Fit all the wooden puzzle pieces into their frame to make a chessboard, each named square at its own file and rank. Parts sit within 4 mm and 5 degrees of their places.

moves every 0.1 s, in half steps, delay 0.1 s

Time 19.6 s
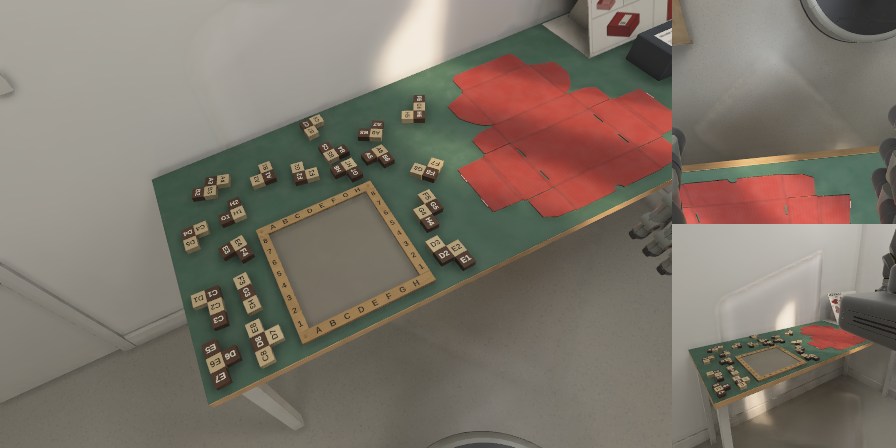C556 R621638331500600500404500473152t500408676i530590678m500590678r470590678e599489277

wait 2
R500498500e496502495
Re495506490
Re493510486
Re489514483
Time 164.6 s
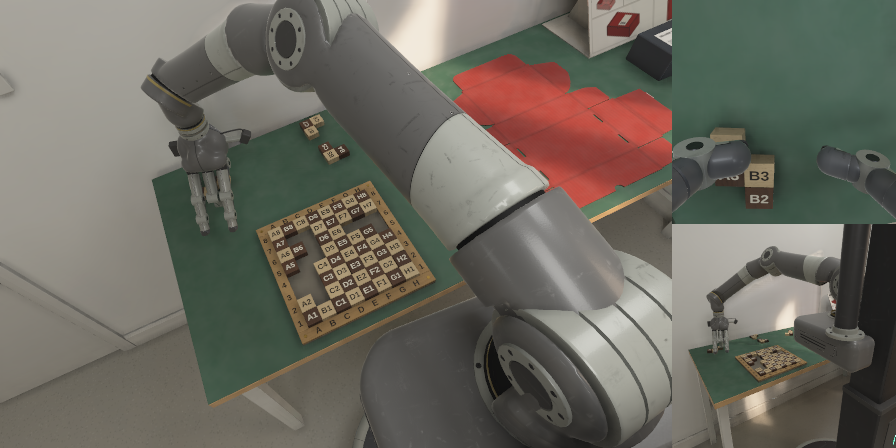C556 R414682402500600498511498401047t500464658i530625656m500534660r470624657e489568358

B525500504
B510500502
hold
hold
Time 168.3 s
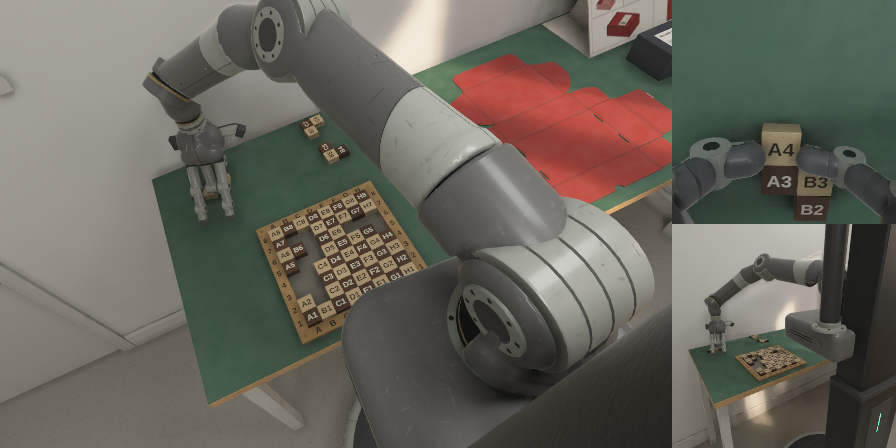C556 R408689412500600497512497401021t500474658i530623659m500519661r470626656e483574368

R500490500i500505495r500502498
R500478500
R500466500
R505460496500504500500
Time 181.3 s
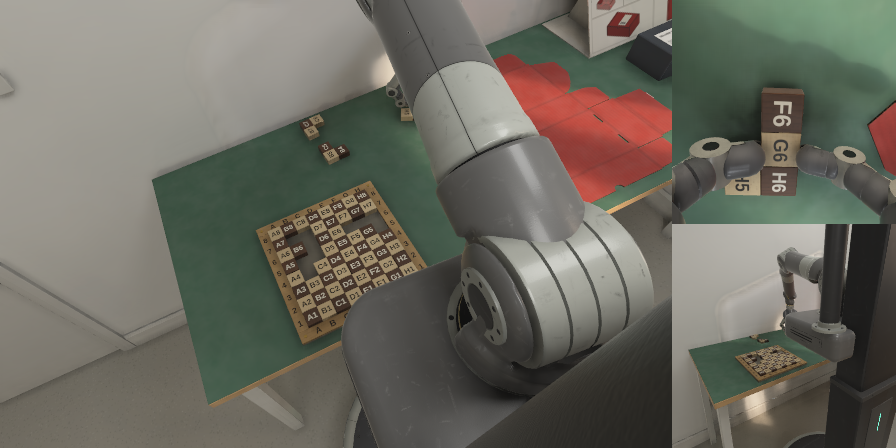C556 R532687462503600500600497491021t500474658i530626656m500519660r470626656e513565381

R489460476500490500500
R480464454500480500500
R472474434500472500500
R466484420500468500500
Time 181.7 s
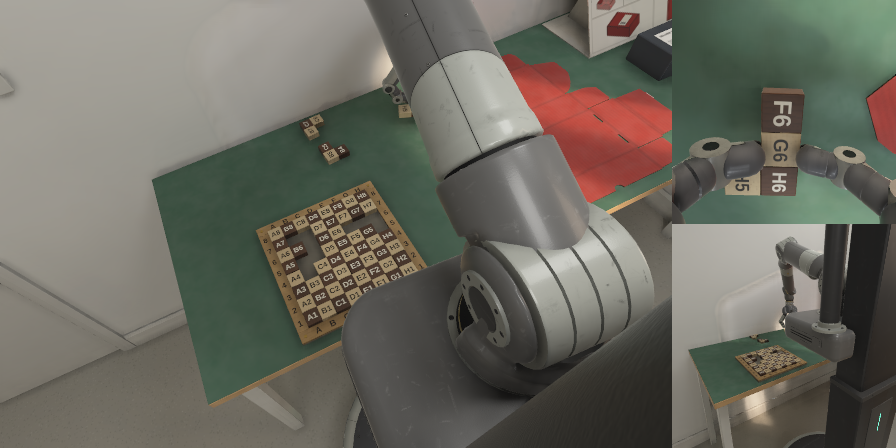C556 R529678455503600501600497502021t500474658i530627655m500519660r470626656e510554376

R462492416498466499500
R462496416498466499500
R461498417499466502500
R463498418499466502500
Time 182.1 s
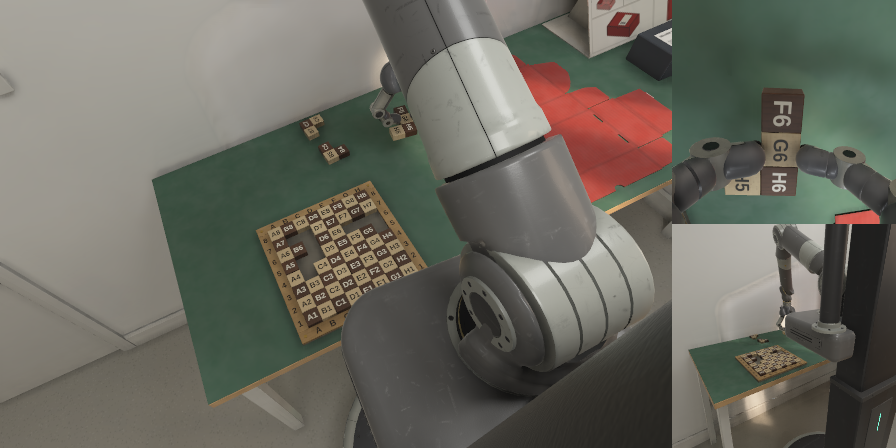C556 R522676439502600502597497525021t500474658i530627655m500519660r470626656e506539367

R464498417498466499500
R464498417498466499500
R461498417497466501500
R465498418499466502500
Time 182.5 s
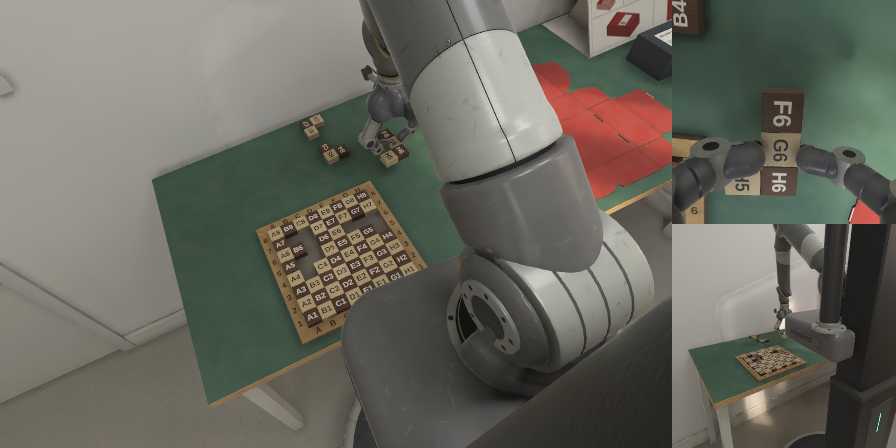C556 R513676418502600503584497553021t500474658i530627655m500519660r470626656e505528359

R464498417499464502500
R461498417497466501500
R461500417498466499500
R464502417500466500500
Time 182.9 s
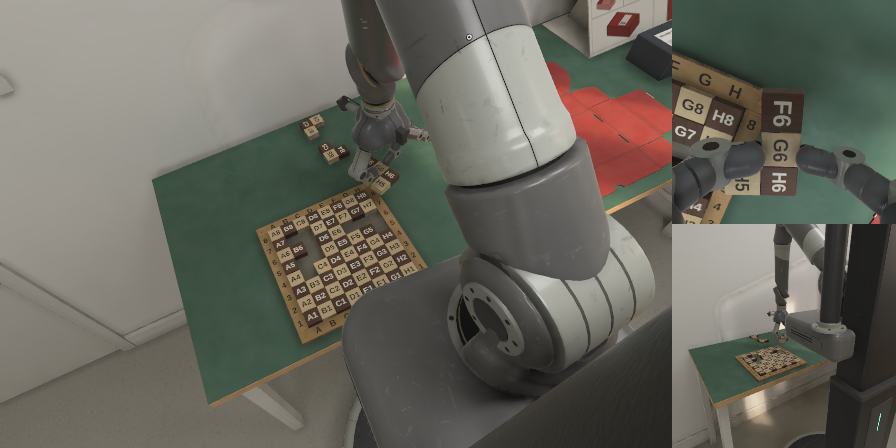C556 R504676399500600503567498574021t500474658i530627655m500519660r470626656e505520351

R464508417499466502500
R466514420497468501500
R470516435497472501500
R477516451499472502500
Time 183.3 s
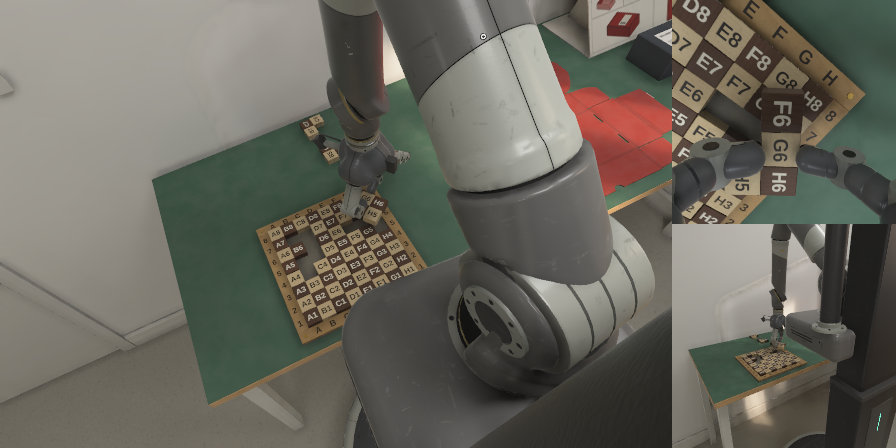C556 R496678381499600503545498589021t500474658i530627655m500519660r470626656e504516346

R490510475500450500500
R497502493498422499500
R500498500498412499500
R502500501501414498500
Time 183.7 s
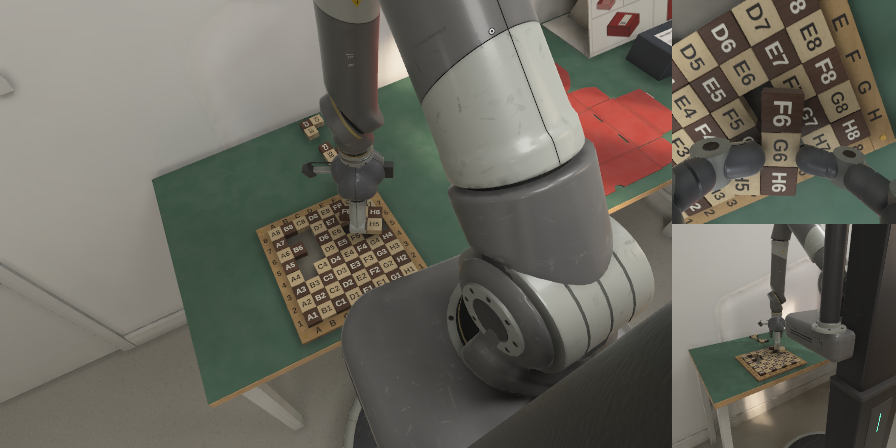C556 R494680376499600502500498600021t500474658i530627655m500519660r470626656e505516347

R501506498501436498500
R500510500500462500500
R499508502500482500500
hold
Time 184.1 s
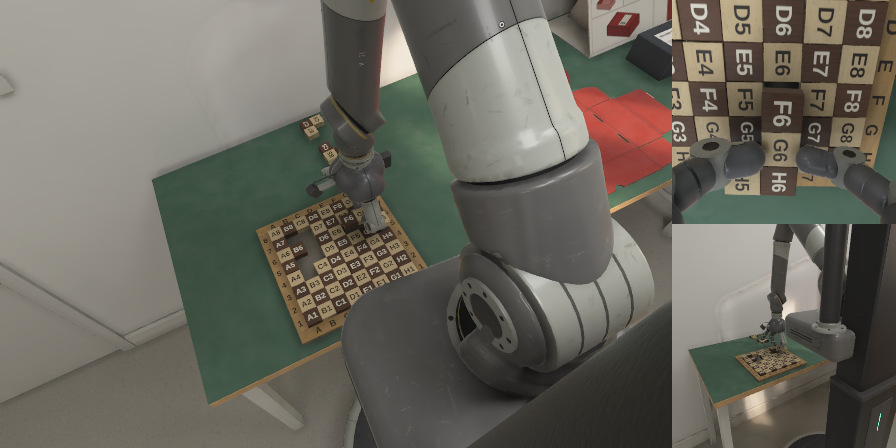C556 R494681376499600502458498591021t500474658i530627655m500519660r470626656e508517349

hold
hold
R499504502493502496500
R497508501487500494500
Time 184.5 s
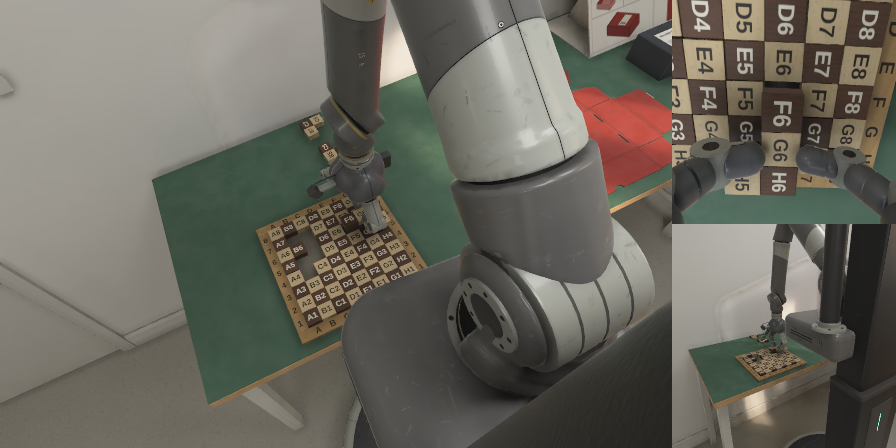C556 R494681376499600501457498590021t500474658i530627655m500519660r470626656e508517350

R497510501486500493500
R499510502487500494500
R498508503491500496500
R498504503497500498500
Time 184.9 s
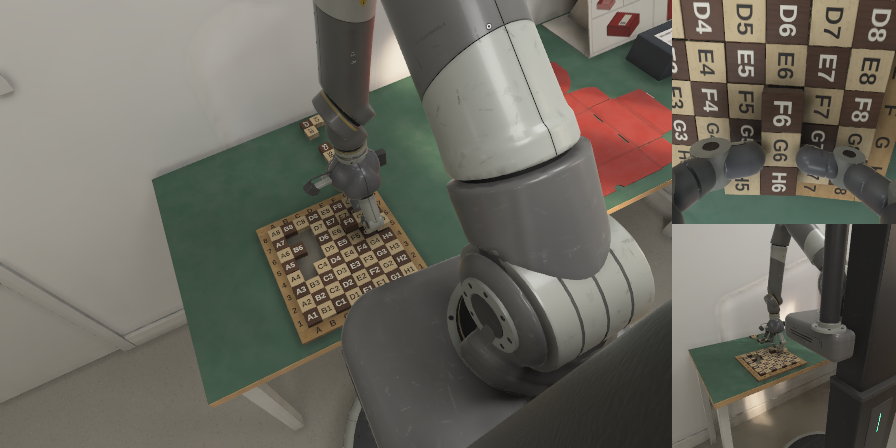C556 R494684376504600491457510590021t500474658i530627655m500519660r470626656e506521353

R501502503504500501500
R501502498509500504500
R502502497514500507500
R502502497514500507500
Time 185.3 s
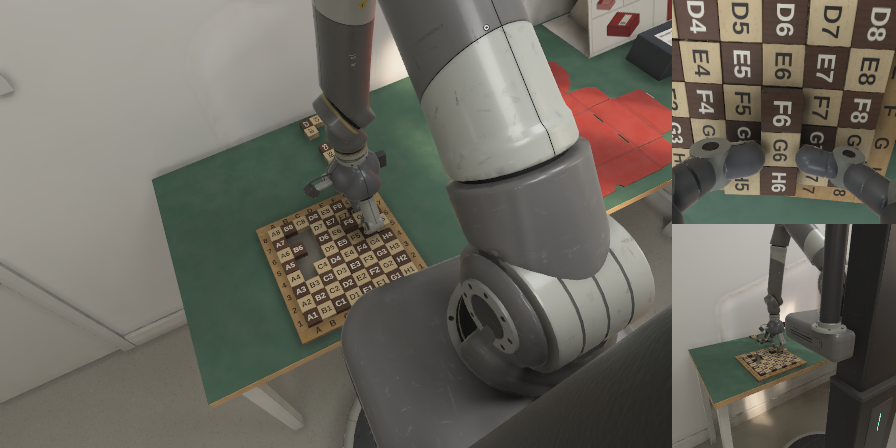C556 R494684377503600495457505590021t500474658i530627655m500519660r470626656e506521353

R499502497511500505500
R499506497
R499508497
hold
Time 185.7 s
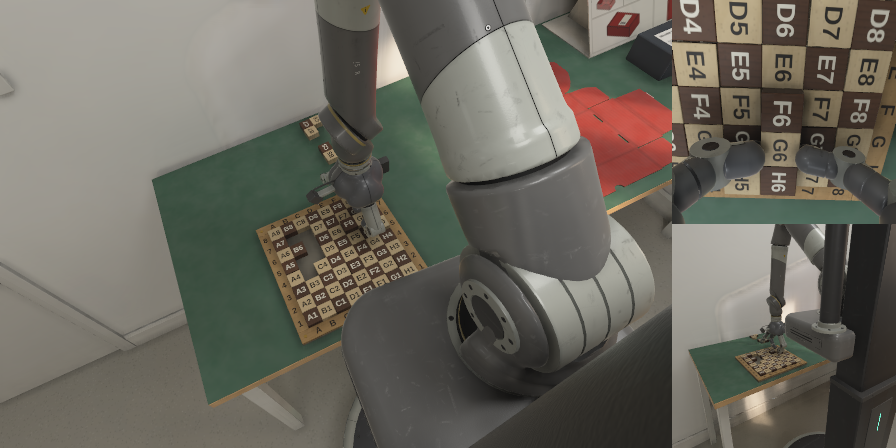C556 R494685376500600502457498590021t500474658i530627655m500519660r470626656e506520352

R500502500
R502502501
R503502499500502500500
hold
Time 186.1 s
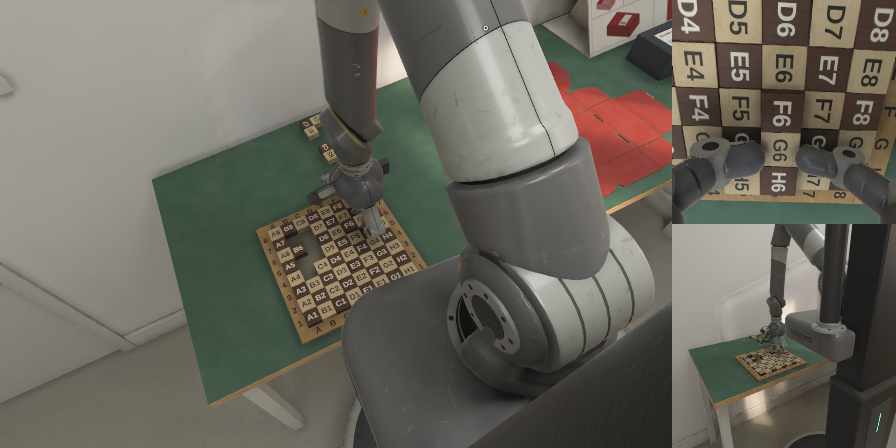C556 R494686376500600502457498590021t500474658i530627655m500519660r470626656e505521352

hold
R500500500
hold
Rt500503498m500495497
R500502500t500501500m500499500
Rt500499500m500501500
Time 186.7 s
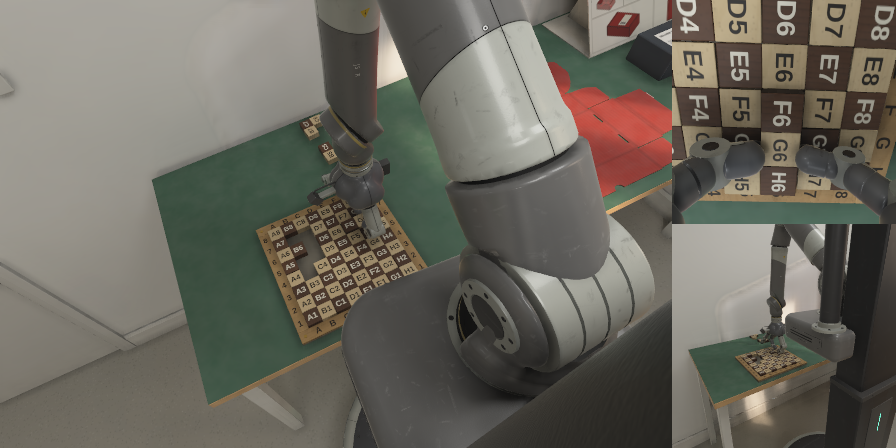C556 R494686376500600502458498591021t500474658i530627655m500519660r470626656e505521352

Rt500497500m500503500
R500492500t500495500m500505500
R500476500t500489501i500499501m500513500r500499501
R497466508500494500500m500513500
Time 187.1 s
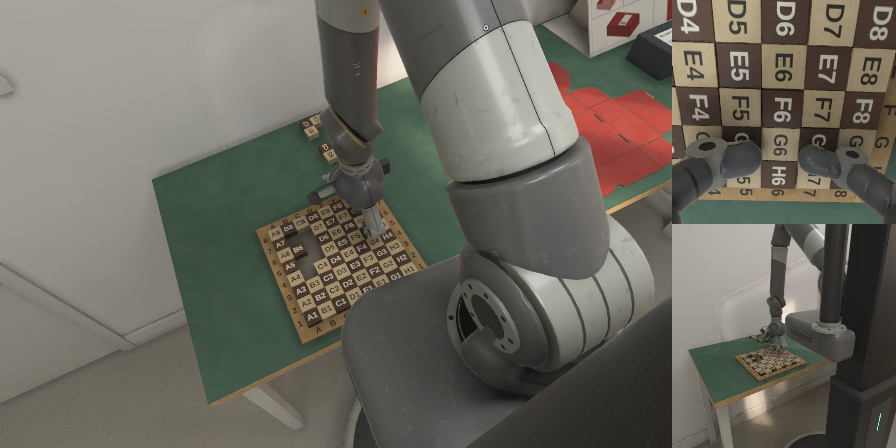C556 R494685376500600502458498591028t500471658i530627655m500522660r470626656e505521352

R489468524500484500500t500494500
R479476546500470500500i500499501
R471486567500456500500i500499501
R465492580499450502500t500500499
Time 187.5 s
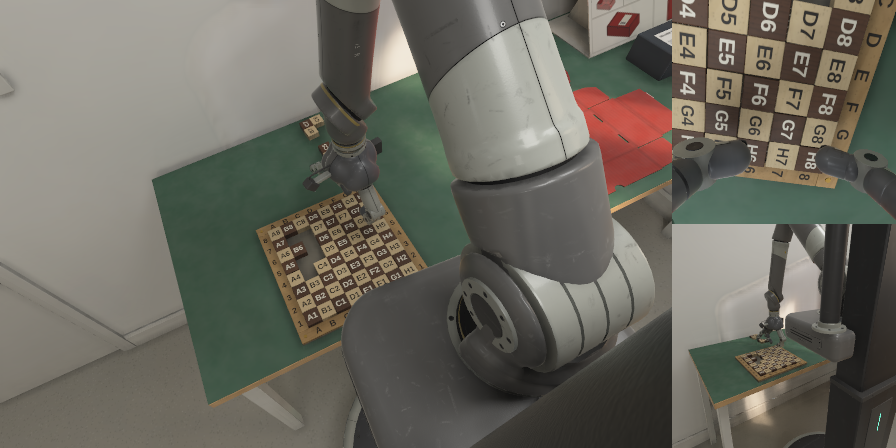C556 R491679381499600502447498584046t500464658i530626656m500533660r470625656e508517350

R464498584499448502500
R463500586500446500500
R463502583500446500500
R464502581502448501500
